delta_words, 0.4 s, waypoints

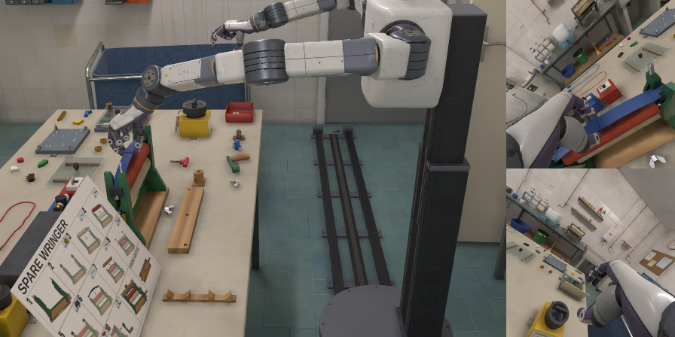R -116 549 2024, -49 87 7, -86 -50 12, 52, tips 15 13 124, 24 80 125, 7 80 125, -10 40 66, -22 39 59. L -346 655 1422, 0 100 -1, 100 0 -4, 22, tips 16 -27 125, 24 -63 126, 6 -64 126, -10 -42 56, -22 -42 51. Base. Camera 882, -1 45 89, 100 2 0

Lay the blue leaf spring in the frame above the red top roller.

R right 0t500500500i500501500m500500500r500500500l500500500 L down 1 tipaway 0 open 25t500513500i499485499m501486500r501503503l501502505 B500500500
